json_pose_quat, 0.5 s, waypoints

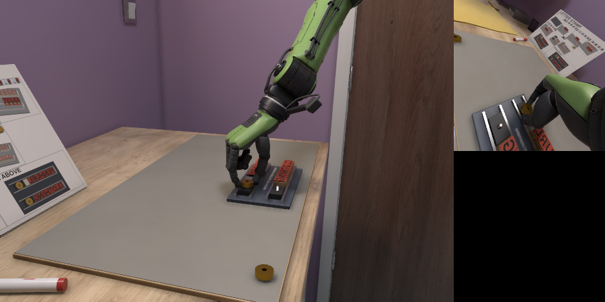R 279 -432 43, -2 -1 -100, 96 -28 -1, 11, tips 15 29 124, 16 67 125, 6 44 74, -10 41 66. Base. Camera 711 135 320, -53 -79 -29, -83 56 0
{"arm": {"position": [0.279, -0.432, 0.043], "rotation": [0.002, -0.799, -0.602, 0.009], "gripper": 0.011, "thumb": [0.015, 0.029, 0.124], "index": [0.016, 0.067, 0.125], "middle": [0.006, 0.044, 0.074], "ring": [-0.010, 0.041, 0.066]}, "base": [0.000, 0.000, 0.000]}

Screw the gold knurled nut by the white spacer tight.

{"arm": {"position": [0.279, -0.432, 0.044], "rotation": [0.005, -0.975, -0.221, -0.001], "gripper": 0.000, "thumb": [0.018, 0.053, 0.115], "index": [0.019, 0.043, 0.117], "middle": [0.006, 0.044, 0.069], "ring": [-0.010, 0.041, 0.061]}}
